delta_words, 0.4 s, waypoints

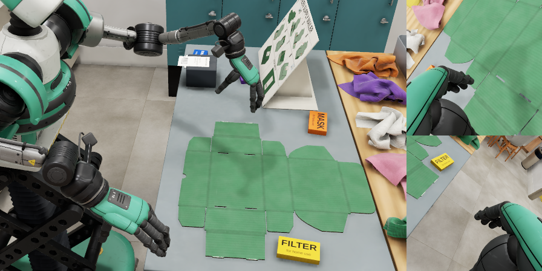R -119 712 619, 0 100 0, 100 0 -6, 96, tips 15 -12 123, 21 106 124, 4 106 125, -13 107 122, -28 104 102. L 114 759 1199, -26 96 9, -89 -28 36, 96, tips 15 12 123, 21 -106 124, 4 -106 125, -13 -107 122, -28 -104 102. Base. Camera 1719, 1 60 80, 100 -2 0

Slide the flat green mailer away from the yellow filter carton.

R right 4 down 2 away 1 ccw 1 L right 6 down 15 away 101 tipaway 1 cw 7 tipleft 1 B500500500
